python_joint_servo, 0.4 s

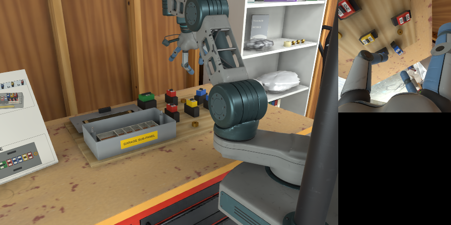R joints -31 42 30 64 55 68 9, 624 -147 195, 9 -34 -94, 25 -90 35, 53, tips 0 -36 157, 125 0 137, 0 36 157, -125 0 137. Torso joints 577. Base. Camera -246 622 476, 75 -54 -39, -59 -81 -1
arm.servo_j([-0.532, 0.734, 0.526, 1.116, 0.960, 1.181, 0.155])
arm.gripper.move(0.053)
arm.move_thumb(0.000, -0.036, 0.157)
arm.move_index(0.125, 0.000, 0.137)
arm.move_middle(0.000, 0.036, 0.157)
arm.move_ring(-0.125, 0.000, 0.137)
torso.move(0.577)
base.move(0.000, 0.000, 0.000)

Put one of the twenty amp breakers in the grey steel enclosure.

arm.servo_j([-0.357, 0.568, 0.650, 0.948, 0.706, 1.376, -0.048])
arm.gripper.move(0.054)
arm.move_index(0.124, 0.000, 0.138)
arm.move_middle(0.000, 0.037, 0.158)
arm.move_ring(-0.124, 0.000, 0.138)
